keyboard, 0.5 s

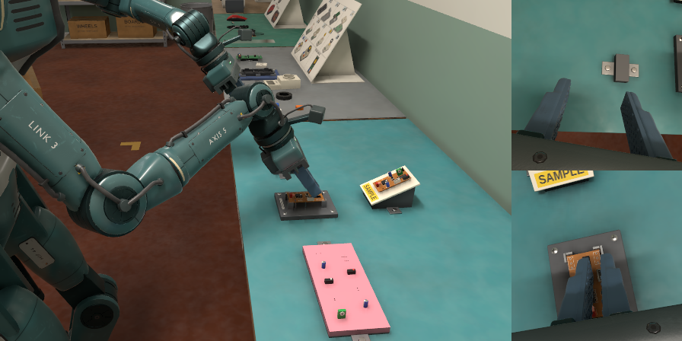R 112 441 775, 56 83 6, 10 0 -99, 10. L -9 360 987, 59 81 -3, -4 -1 -100, 50. Base. Camera 494, 0 46 89, 100 -1 0

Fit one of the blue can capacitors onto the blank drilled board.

R> r14 s85 z10
